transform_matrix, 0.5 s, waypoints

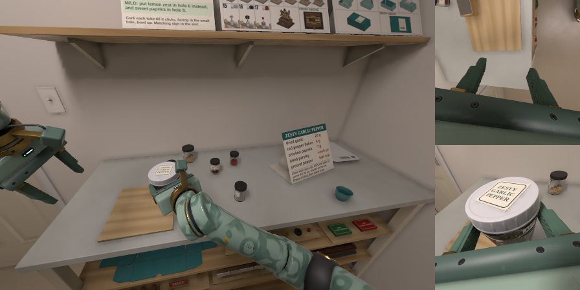R 563 101 177, 84 47 -25, 51 -86 9, 84. L 475 297 267, 31 -8 -95, -91 27 -32, 66. Base. Camera 170 -10 507, 87 -10 -48, -12 -99 0
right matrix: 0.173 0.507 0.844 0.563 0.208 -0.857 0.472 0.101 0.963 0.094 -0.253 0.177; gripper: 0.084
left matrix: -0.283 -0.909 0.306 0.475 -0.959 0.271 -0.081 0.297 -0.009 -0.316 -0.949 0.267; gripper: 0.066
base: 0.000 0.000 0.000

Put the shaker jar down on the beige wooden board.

right matrix: 0.212 0.523 0.826 0.566 0.133 -0.853 0.505 0.164 0.968 0.003 -0.251 0.086; gripper: 0.074
